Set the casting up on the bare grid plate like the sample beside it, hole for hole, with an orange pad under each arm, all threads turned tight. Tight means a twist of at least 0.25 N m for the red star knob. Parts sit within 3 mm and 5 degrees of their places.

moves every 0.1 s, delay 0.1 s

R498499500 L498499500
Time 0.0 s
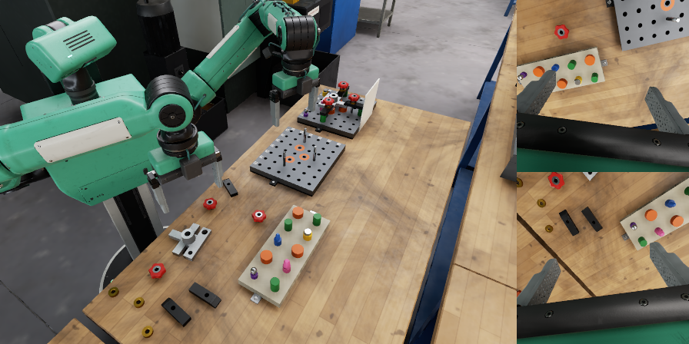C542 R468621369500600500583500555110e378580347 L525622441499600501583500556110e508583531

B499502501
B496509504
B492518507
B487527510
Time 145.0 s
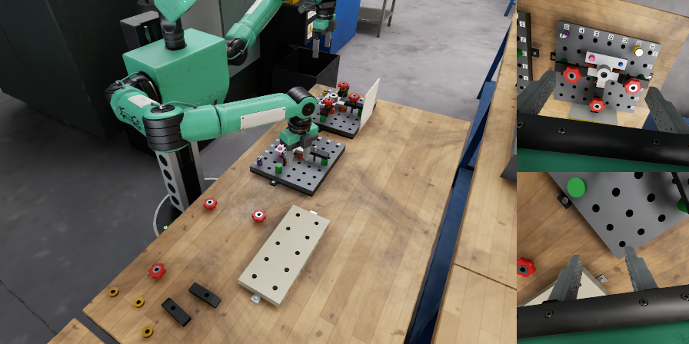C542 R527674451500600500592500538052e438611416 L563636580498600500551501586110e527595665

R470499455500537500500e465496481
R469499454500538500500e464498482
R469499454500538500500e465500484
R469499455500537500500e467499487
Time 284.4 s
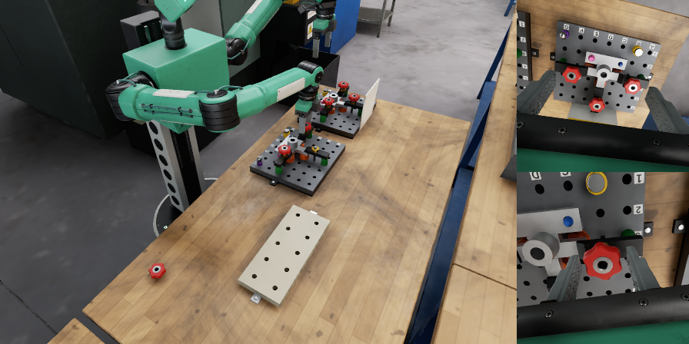C542 R543680512500600500534501594055e474620450 L563636580498600500551501586110e527595665

R498499500500483500500
hold
hold
R499499500500500500460
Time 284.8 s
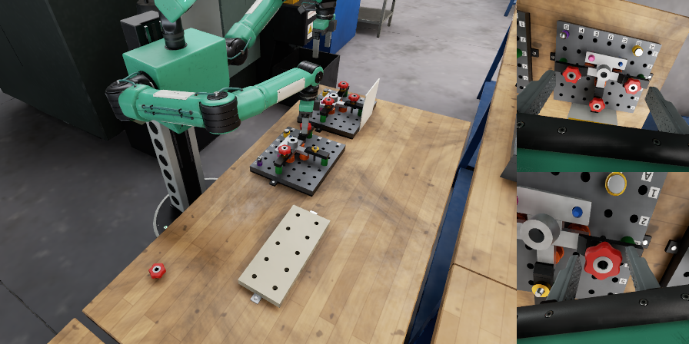C542 R543680512500600500520501598055e474621450 L563636580498600500551501586110e527595665

R499499500500500500460
R499500500500500500460
R499500500500500499490
R499500500500504499490
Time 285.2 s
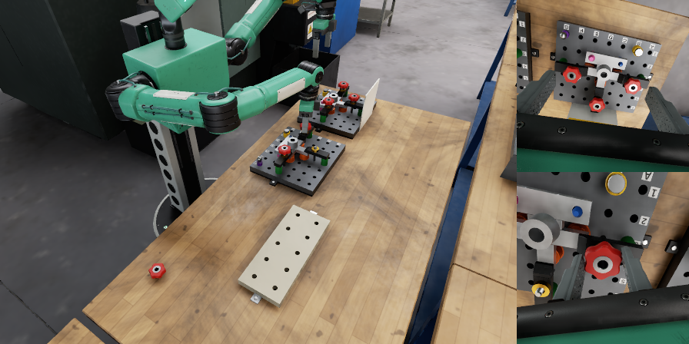C542 R543680512500600500519501598044e474621450 L563636580499600500551501586110e527595665

R499500500500523500490
R499499500500544500500
R499499500500553500500
R499499500500555500500e500491504
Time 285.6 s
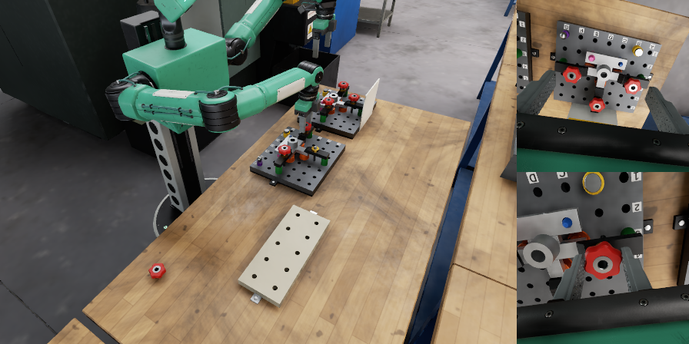C542 R543681512500600500568501573044e474619450 L563636580499600500551501586110e527595665

R499499500500555500500
R499499500500555499500
R499499500500555499500
R499499500500555499500
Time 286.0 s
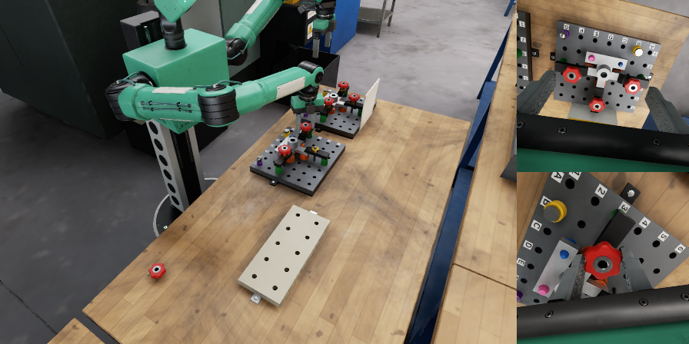C542 R543681512500600500600500498044e473615451 L563636580498600500551501586110e527595665

R499499500500555499500
R499499500499554499500e500488506
R499499500499555500500
R499499500500555499500
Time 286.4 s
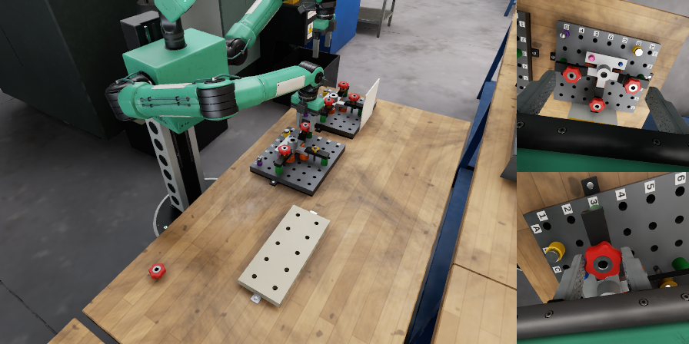C542 R543681512499600500566500425044e473610453 L563636580499600500551501586110e527595665

R499499500500555499500
R499499500499555499500
R499499500499555499500
R499499500499555499500e499485510
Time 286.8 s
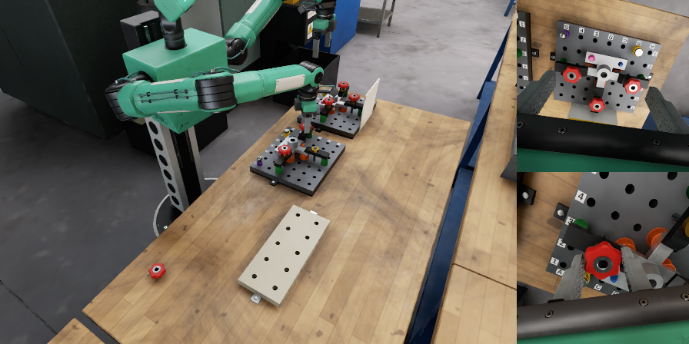C542 R543681512500600500488500401044e472606454 L563636580499600500551501586110e527595665

R499499500499555500500
R499499500499554500500
R499499500499553500500
R499499500499548500500
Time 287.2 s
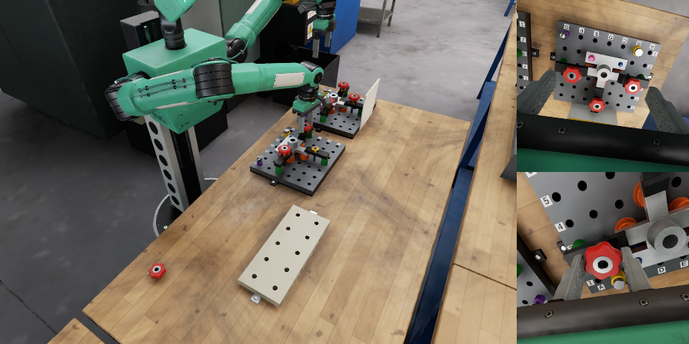C542 R543681512500600500419500441044e472599458 L563636580499600500551501586110e527595665

R499499500499530500500
R499499500499510500500
hold
hold
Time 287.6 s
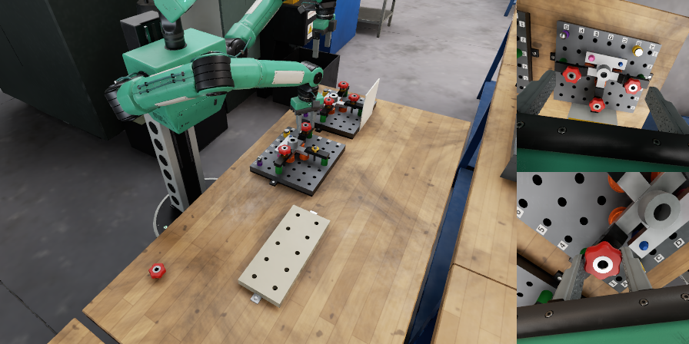C542 R543681512500600500406500465044e471597459 L563636580499600500551501586110e527595665

R499499500499509500500
R499499500499518500500
R499499500500513500500
hold
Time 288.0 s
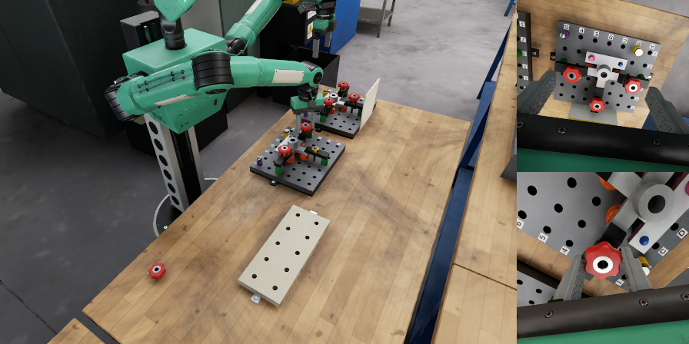C542 R543681512500600500402500481044e471596460 L563636580499600500551501586110e527595665

hold
R499498500500522500500
R499498500500540500500
R499498500500528500500
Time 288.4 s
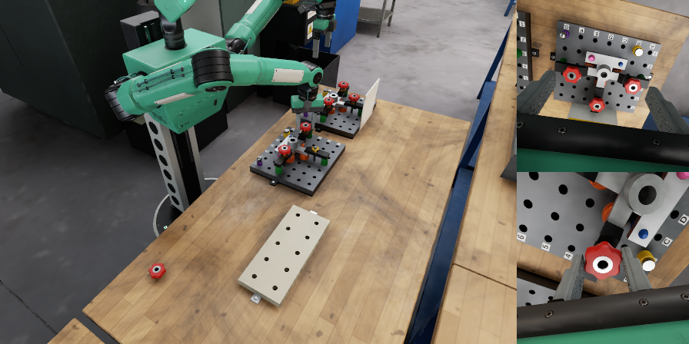C542 R543681512500600500401500510044e471593462 L563636580498600500551501586110e527595665

R499498500500511500500
hold
hold
R499498500500502500510
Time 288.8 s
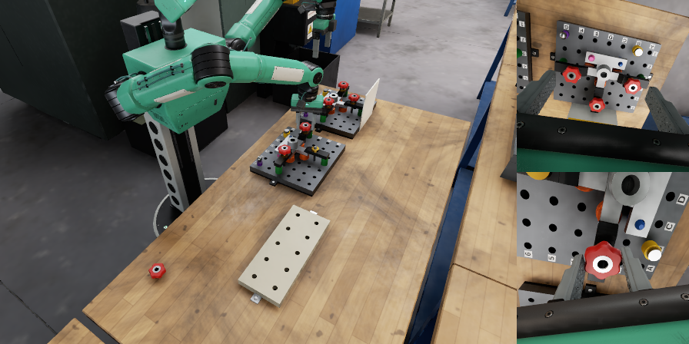C542 R543681512500600500402500518044e471593463 L563636580498600500551501586110e527595665

hold
hold
hold
R498498499
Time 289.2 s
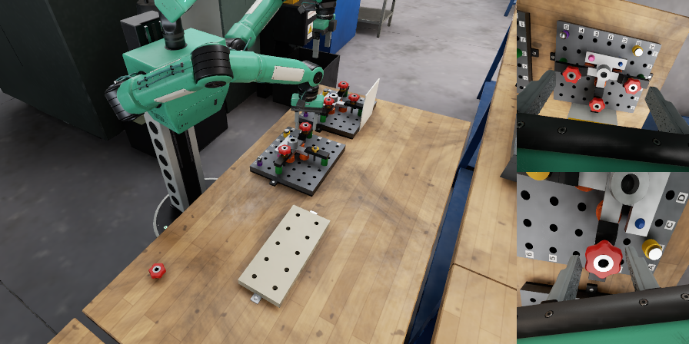C542 R543680512500600500402500520054e471593463 L563636580498600500551501586110e527595665

R498487499
R497475499
R492474492500499500503
R485479482500498500508
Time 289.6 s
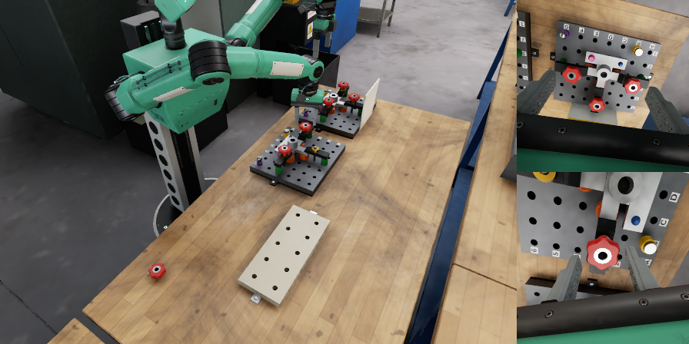C542 R542672510500600500402500519057e468588462 L563636580498600500551501586110e527595665

R476488470500496500500e479486476
R469495461500492500505
R466498458500487500500
R465499457500483500504
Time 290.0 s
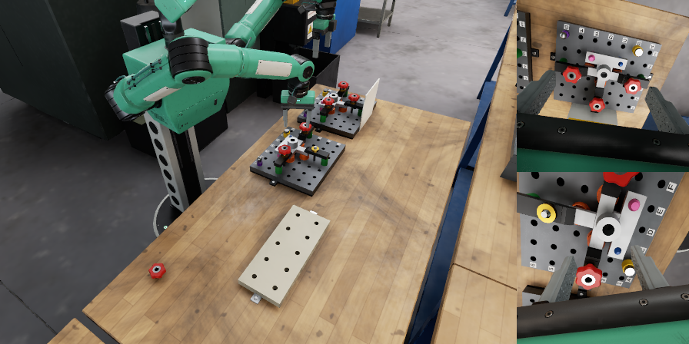C542 R529670495500600500400500507067e455583447 L563636580498600500551501586110e527595665

R465499458500480500500
R465499457500476501500
R465500457500474501500
R465500457500473500500
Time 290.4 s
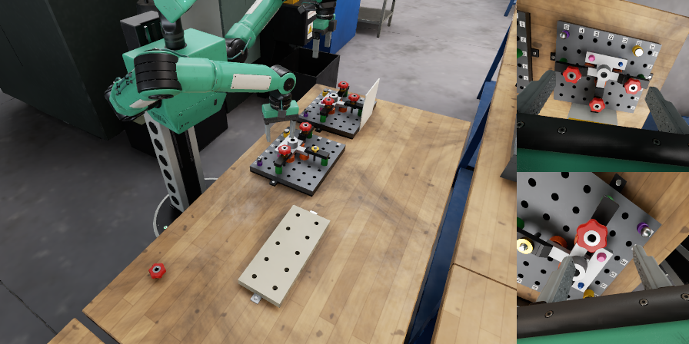C542 R514670477500600500404500472071e439585430 L563636580498600500551501586110e527595665

R465499457499473500500
R466499458499473500500
R465499458500473501500e457512472
R465500457500473501500e456513475
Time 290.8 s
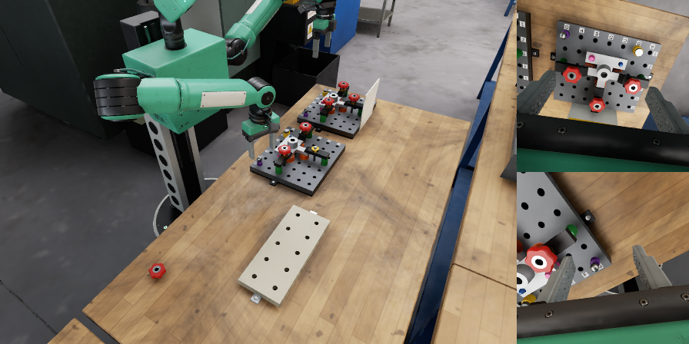C542 R498670459500600500423500436071e419590416 L563636580498600500551501586110e527595665

R465500457500473500500e455515478
R465500458500473500500
R465499458500473500500
R466499458500473501500
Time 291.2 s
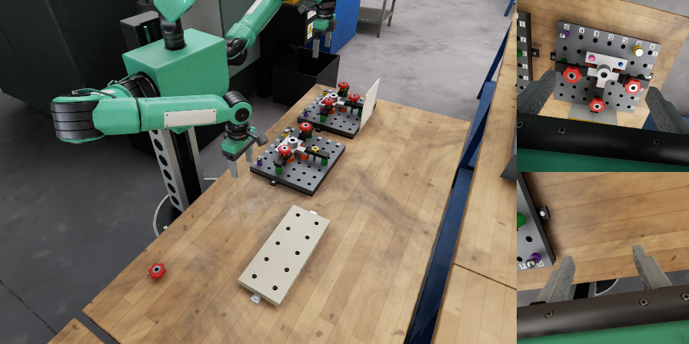C542 R482670440500600500456501410071e397598407 L563636580498600500551501586110e527595665

R466499457499473501500e456517490
R466499457500473500500e455518493
R466499458500473500500e456518496
R465500458500473500500e458517499
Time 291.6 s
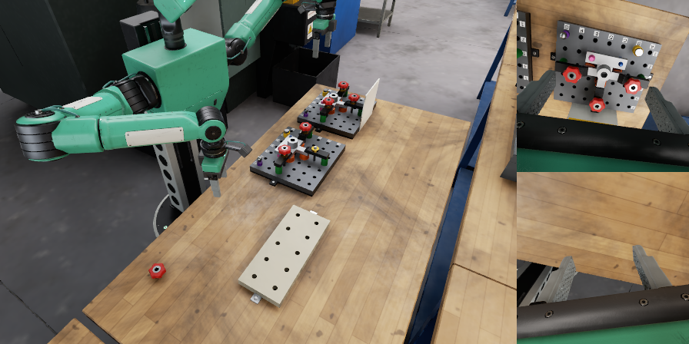C542 R467670422500600501496501400071e376606405 L563636580498600500551501586110e527595665

R465500457500473500500
R466501458499473500500
R466503459499473500500
R466505458500473500500
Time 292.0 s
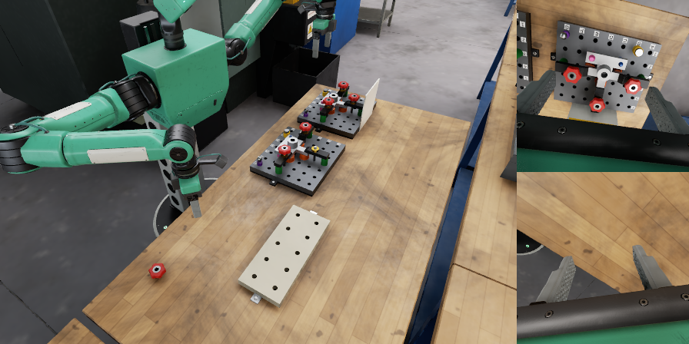C542 R451671403500600500536500407071e358615406 L563636580498600500551501586110e527595665

R467508458500475500500e474516505
R467512459499477500500e477513506
R468517461499481500500
R470524464500485500500
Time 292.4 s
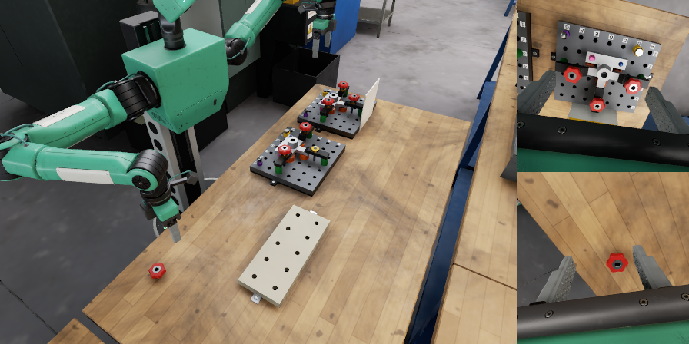C542 R436676386500600501566500424071e347623409 L563636580499600500551501586110e527595665

R476532470500490501500
R482537477499494501500
R490533487499497500500
R495524495
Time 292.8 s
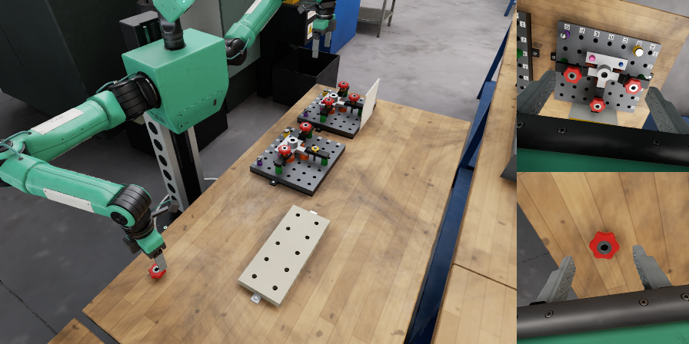C542 R428691375499600501573501432071e343628411 L563636580499600500551501586110e527595665

R498512500
hold
hold
hold
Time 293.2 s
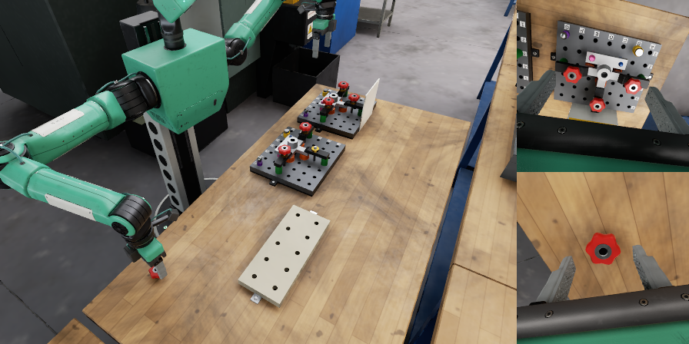C542 R428695375499600500573501432071e343629411 L563636580499600500551501586110e527595665

hold
R500505501500502500500
R500511500500503500487
R500514500500502499500
R499513501
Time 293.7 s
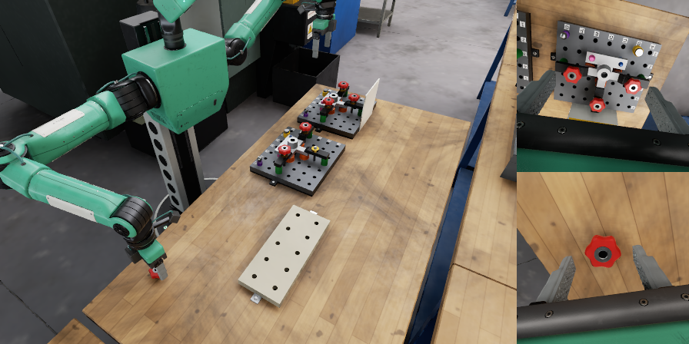C542 R428698375499600500571501430059e343630410 L563636580499600500551501586110e527595665

R499509501
R499505501
R500502501
hold
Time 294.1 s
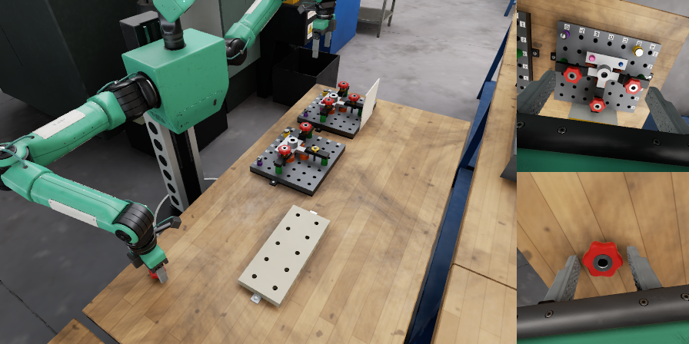C542 R428702375500600501571500430058e343630410 L563636580499600500551501586110e527595665

hold
R499499500500500500460
R499499500500500500460
R500499501499500500460
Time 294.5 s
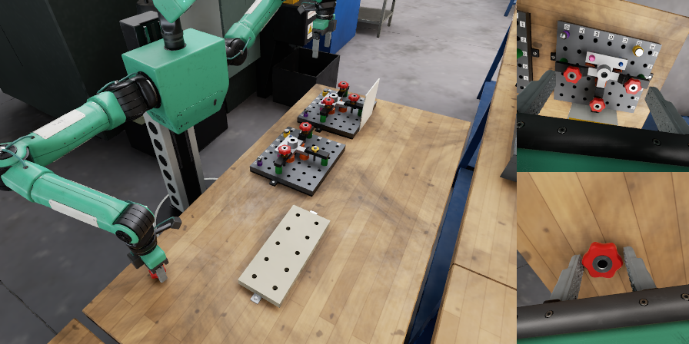C542 R428702375500600501571501430044e343630410 L563636580499600500551501586110e527595665

R500499501499500500490
R499499501500500500490
R499499500500500500490
Re503497499
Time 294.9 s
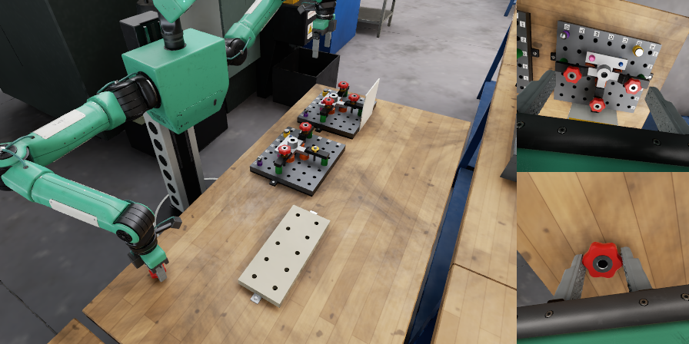C542 R428702375500600500571500430044e343630410 L563636580499600500551501586110e527595665

hold
hold
hold
hold
R500485502
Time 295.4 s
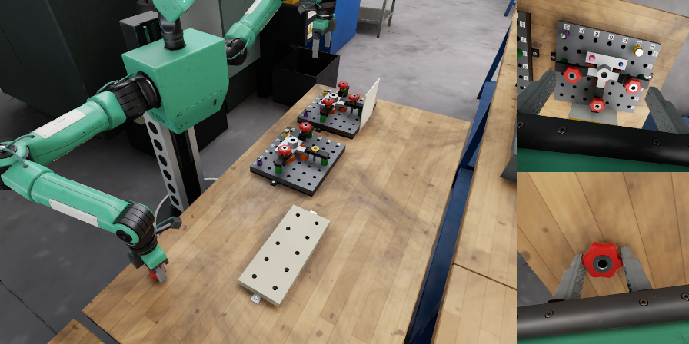C542 R428702375500600500571500430044e343630410 L563636580499600500551501586110e527595665

R503469505
R510459512500498500500
R517456519501495500500e510485497
R526460526500490501500
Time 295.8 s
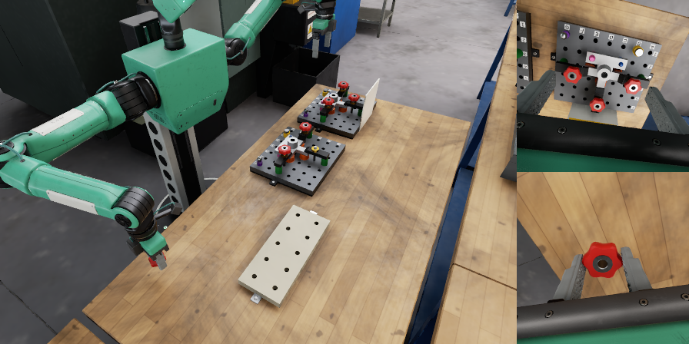C542 R432686379500600500574500433044e345626410 L563636580499600500551501586110e527595665

R532469531500486501500
R535477535500482500500
R537482537500479499500e531482493
R538487539501477500500e536481493
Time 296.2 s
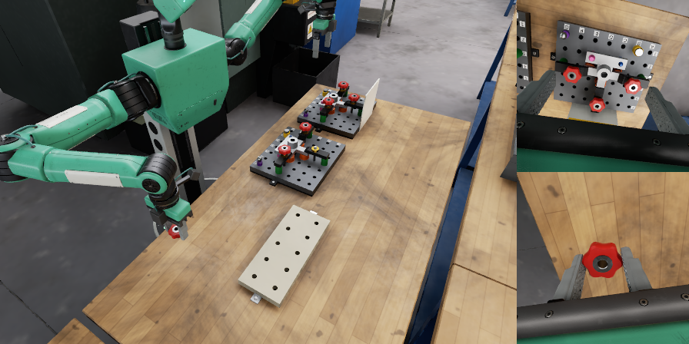C542 R448675393499600499589500454044e356618406 L563636580499600500551501586110e527595665

R539490539501476500500e539482494
R539494539500475500500e541485495
R538496538500475499500e542487497
R539498539501475499500e544489498
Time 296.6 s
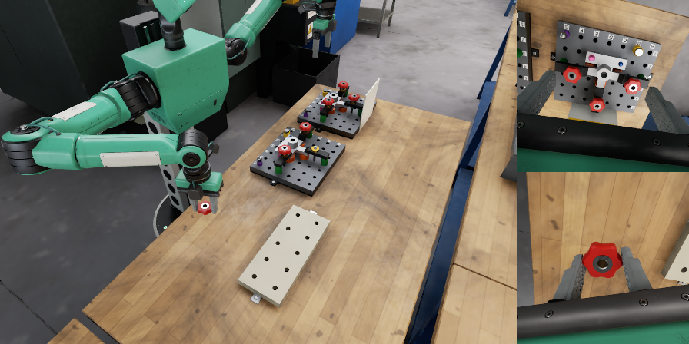C542 R466673410499600500600501491044e374611404 L563636580499600500551501586110e527595665

R539499539501476500500e548490500
R539499539500476500500e549490503
R539499538500475499500
R539499539500475499500
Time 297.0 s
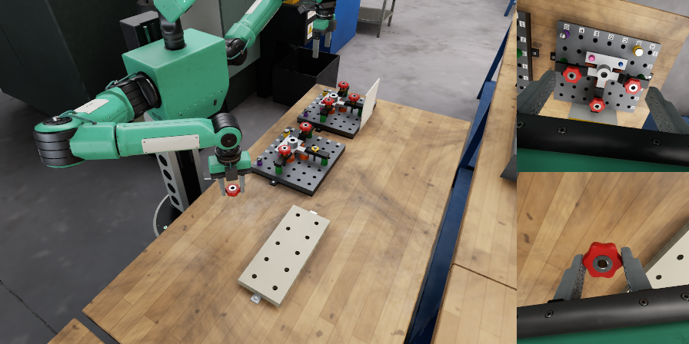C542 R485673426499600500596501528044e395607404 L563637580499600500551501586110e527595665

R539499539500476499500
R538499538500476500500e550496513
R538499538500475500500e550497516
R538498538500476499500e548500518
